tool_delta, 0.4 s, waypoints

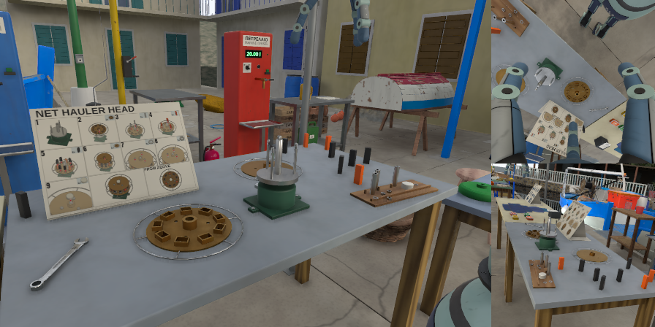R 176 -47 647, 0 100 0, -71 0 -70, 142, tips 0 -82 147, 71 41 147, -71 41 147. Base. Camera 403, 1 31 95, 100 -2 0

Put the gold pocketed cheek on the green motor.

R499500497500500500481t500512500i489494500m511494500
